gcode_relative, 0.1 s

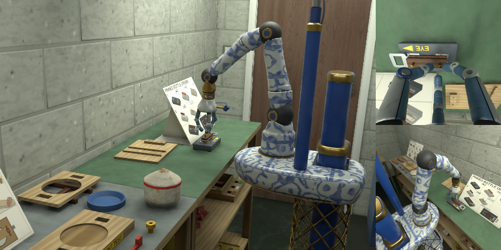R 402 -39 94, 4 -5 -100, 47 88 -2, 22, tips 0 -19 147, 17 9 147, -17 9 147. Base. Camera -245 1772 619, 36 -90 -26, -92 -38 3

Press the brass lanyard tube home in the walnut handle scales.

G91 G1 X-1.0 Y-0.2 Z7.2 A-2.3 B-3.2 C0.1 S22.3
